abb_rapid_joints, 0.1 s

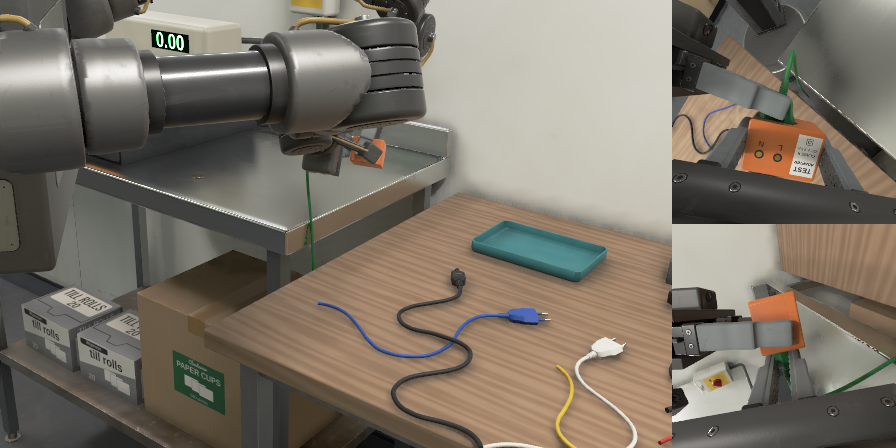R joints 93 -8 -111 92 -9 -36 -159, 530 269 198, 48 79 -39, -21 -32 -92, 13. L joints 111 20 -135 64 -73 60 103, 566 268 185, -38 -26 -89, 33 86 -39, 70. Torso joints 709. Base. Camera 233 -905 547, 22 90 -37, 97 -23 3
T_ROB_R: MoveAbsJ [92.6,-7.8,-110.5,91.7,-9.4,-36.1,-158.7], vmax, fine, tool0;
T_ROB_R: g_MoveTo 12.9;
T_ROB_L: MoveAbsJ [111.0,19.8,-135.4,64.1,-73.3,60.2,103.0], vmax, fine, tool0;
T_ROB_L: g_MoveTo 69.7;
Set_torso [708.6];
Set_base [0.0,0.0,0.0];

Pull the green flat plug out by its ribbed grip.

T_ROB_R: MoveAbsJ [92.6,-7.8,-110.4,91.8,-9.5,-36.2,-158.6], vmax, fine, tool0;
T_ROB_R: g_MoveTo 0.2;
T_ROB_L: MoveAbsJ [111.0,19.8,-135.3,64.1,-73.3,60.2,103.0], vmax, fine, tool0;
T_ROB_L: g_MoveTo 59.7;
Set_base [0.3,0.0,0.0];
